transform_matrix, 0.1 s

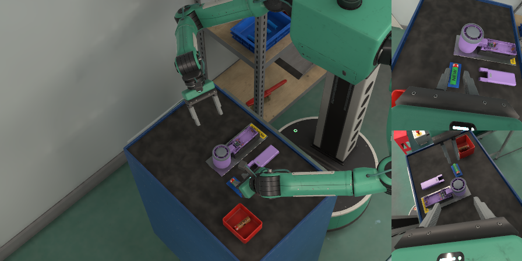R 536 -229 1135, 24 58 -78, 93 -38 0, 80. L 629 -18 1033, -10 -65 -75, -99 14 0, 32. Camera 1341 544 2788, -37 -39 -84, -63 77 -8
right matrix: 0.295 0.925 0.238 0.536 0.725 -0.379 0.575 -0.229 0.623 0.003 -0.782 1.135; gripper: 0.080
left matrix: -0.107 -0.990 -0.097 0.629 -0.745 0.144 -0.651 -0.018 0.658 0.002 -0.753 1.033; gripper: 0.032

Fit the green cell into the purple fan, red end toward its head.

right matrix: 0.295 0.925 0.238 0.536 0.725 -0.379 0.576 -0.229 0.623 0.003 -0.782 1.135
left matrix: -0.105 -0.990 -0.094 0.629 -0.746 0.141 -0.651 -0.025 0.657 0.002 -0.753 1.023
